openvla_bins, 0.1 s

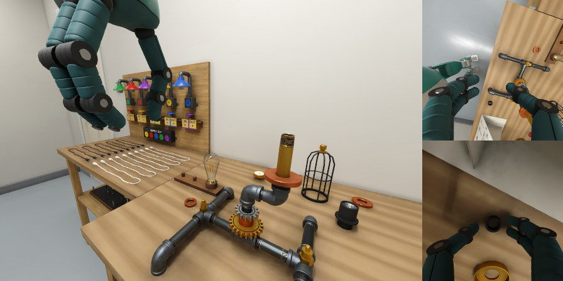R 623 269 108, 0 97 25, -100 -3 9, 47, tips 0 -32 146, 12 31 147, -12 31 147. L -87 -33 176, 1 97 25, 37 -24 90, 46, tips 0 32 145, 12 -31 146, -12 -31 146. Base. Head 14 15. Camera 315, 0 -97 -25

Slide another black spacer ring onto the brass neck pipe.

128 131 129 128 128 128 94 128 128 128 128 128 128 128 128 128 128 128 128 128 128 128 93 128 128 128 128 128 128 128 128 128 128 128 128 128 128
